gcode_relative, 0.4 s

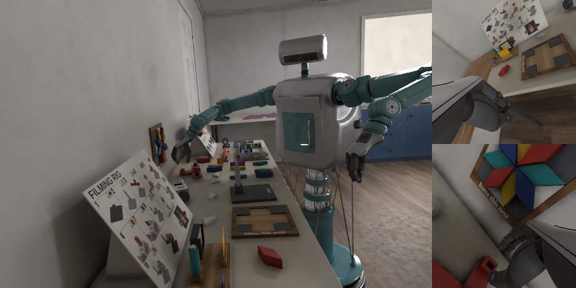R 584 -407 86, 0 0 -100, 92 -39 0, 42, tips 15 18 124, 24 75 126, 7 75 125. L 407 482 154, 0 0 -100, -100 -1 0, 0, tips 15 -44 124, 24 -51 125, 6 -53 125. Base. Camera 1180 965 454, -50 -84 -19, -85 52 -8

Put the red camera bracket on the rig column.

T1 G91 G1 X3.0 Y-8.8 Z-14.2 A-0.3 B0.2 C-1.2 S41.8
T2 M100 (thumb) 1.0 -0.8 -0.1
